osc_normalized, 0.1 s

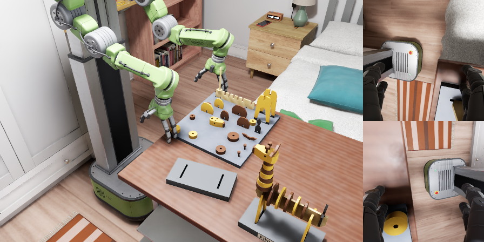R 404 -183 33, -22 -1 -98, -97 6 22, 126, tips 18 -74 147, 18 74 147, -18 74 147, -18 -75 146. L 407 216 34, -22 1 -98, 97 6 -22, 126, tips 18 74 147, 18 -74 147, -18 -74 147, -18 75 147. Base. Camera 1088 -924 855, -48 63 -62, 81 59 -3

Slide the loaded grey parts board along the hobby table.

[-0.004, -0.036, 0.003, 0.000, 0.000, 0.000, -1.00, 0.000, 0.000, 0.000, 0.000, 0.000, 0.000, 0.000, 0.000, 0.000, 0.000, 0.000, 0.000, -0.003, 0.033, 0.000, 0.000, 0.000, 0.000, -1.00, 0.000, 0.000, 0.000, 0.000, 0.000, 0.000, 0.000, 0.000, 0.000, 0.000, 0.000, 0.000, 0.000, 0.000, 0.000]
